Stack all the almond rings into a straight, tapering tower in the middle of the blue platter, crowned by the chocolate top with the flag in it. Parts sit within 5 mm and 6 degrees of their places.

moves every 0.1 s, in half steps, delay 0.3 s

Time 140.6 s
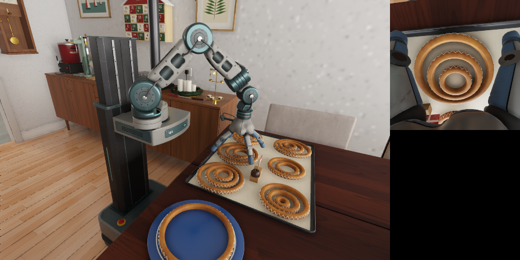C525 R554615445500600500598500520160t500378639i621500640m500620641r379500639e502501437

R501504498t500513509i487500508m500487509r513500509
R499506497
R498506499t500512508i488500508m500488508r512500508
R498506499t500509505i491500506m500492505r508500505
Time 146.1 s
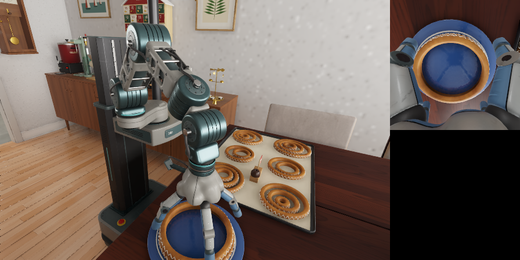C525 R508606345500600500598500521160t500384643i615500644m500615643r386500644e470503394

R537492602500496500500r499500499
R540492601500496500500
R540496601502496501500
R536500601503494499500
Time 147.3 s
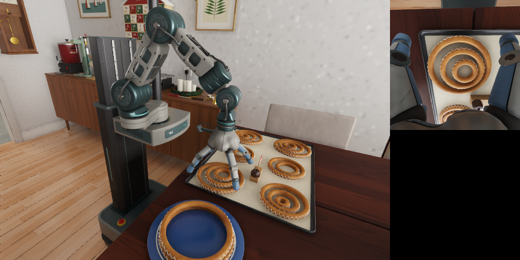C525 R528609400500600499596500528160t500383642i618500642m500618642r383500642e479495418

hold
hold
hold
R499504497t500507504i494500503m500494503r507500504
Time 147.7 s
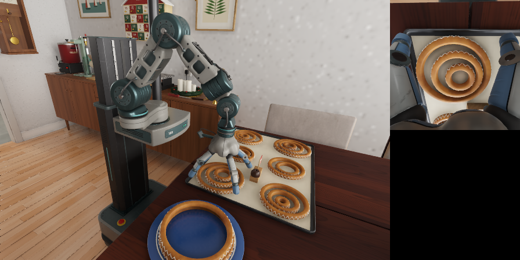C525 R529615402500600500596500529160t500383642i618500642m500618642r383500642e482497418

R499506494t500513509i488500508m500488508r513500509
R500506496t500512509i488500508m500488508r512500509
R498504499t500513509i489500508m500489508r512500508
R500502500t500513507i488500508m500487508r513500508
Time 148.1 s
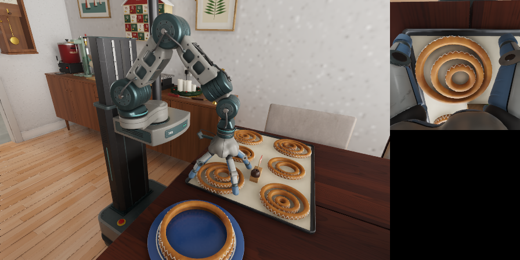C525 R529616401500600500596500529160t500390647i612500645m500613645r388500646e482497417

Rt500514505i488500507m500487507r514500506
Rt500509502i487500505m500487505r512500504
Rt500503501i495500501m500501500r503500501
Rt500506503i495500502m500496502r503500502
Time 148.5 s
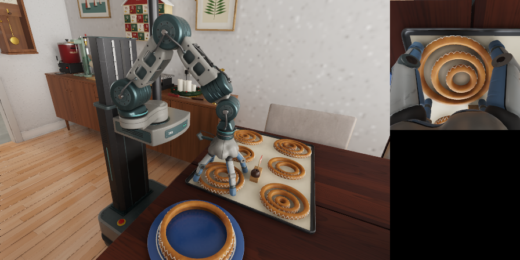C525 R529616401500600500596500529160t500406656i598500655m500598654r404500656e483498417

Rt500509504i491500504m500491504r508500504
R500496500m500490504
R500488500
R498478499
R497466493
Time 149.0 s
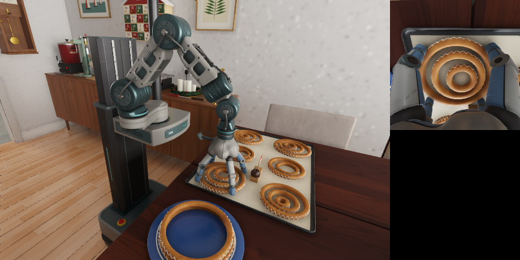C525 R529616401500600500596500529160t500408657i596500656m500598655r405500657e482498417

R495458482
R484458459
R475462435
R468468416
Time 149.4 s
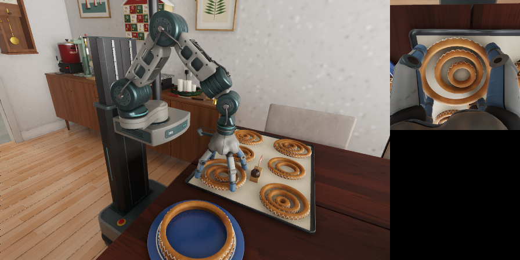C525 R528609399500600500596500529160t500408657i596500656m500597655r405500657e478495418

R466474408
R464480404
R464484404
R462488403e482518460
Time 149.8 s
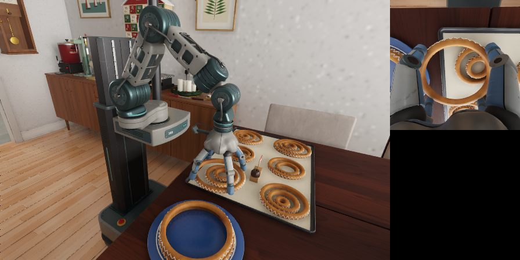C525 R522602383500600500596500529160t500409657i596500656m500597655r405500657e472494412

R462490403
R463494405
R469498411
R472502421
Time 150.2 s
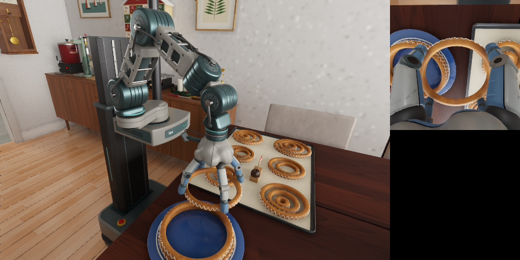C525 R514599362500600500596500529160t500409657i596500656m500597655r405500657e469497404

R473506431
R479516444t500507502i491501503r508501502
R484524459i491501503r508501502
R492528476i491501503r508501503
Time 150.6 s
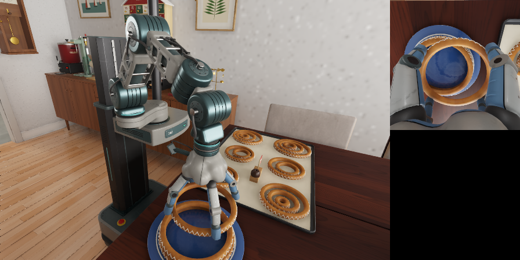C525 R507600344500600500596500529160t500409657i596500656m500597655r405500657e468501395

R496528491i491501503r508501503
R501522498i491502503r508502503
R500514500i491502503r508502503
Ri491502503r508502503
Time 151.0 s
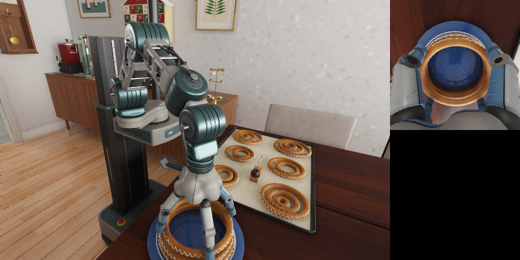C525 R505606338500600500596500529160t500409657i596500656m500597655r406500656e469506390

Ri491502504r508502503
Ri491502504r508502503
Rt500506502i491502504r508502503
Rt500505502i493501503m500493503r506501503
Rt500502501i498500501m500498501r502500501
R500498500t500499500i501500499m500501499r499500500
R500490500t500497500i503500498m500503498r497500499
R502482504t500495499i505500497m500505497r495500498
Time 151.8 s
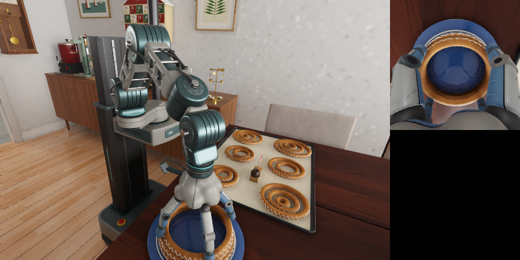C525 R505607338500600500596500529160t500408657i596500656m500597655r405500656e469506390

R514476516t500482489i518500489m500517489r484500490
R528478530t500482488r484500489
R547482549i509500493m500508494e513490527
R564486564m500502498r495500496
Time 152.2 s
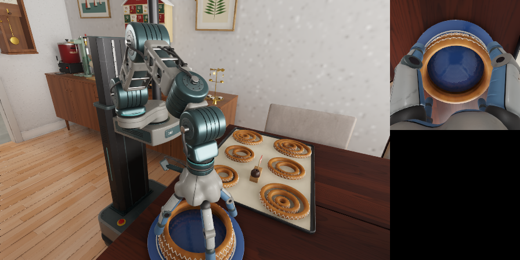C525 R506604339500600500596500529160t500400654i603500652m500604651r398500653e469504391

R573490575t500499499
R579494581
R579496581
R576496582
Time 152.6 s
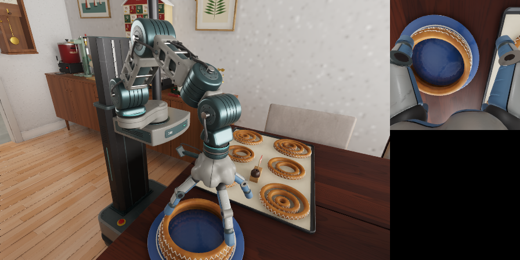C525 R518601352500600499596500528160t500387645i612500645m500613645r387500645e474502398

R578496583
R579498581
R579498581e546508529
R579498581
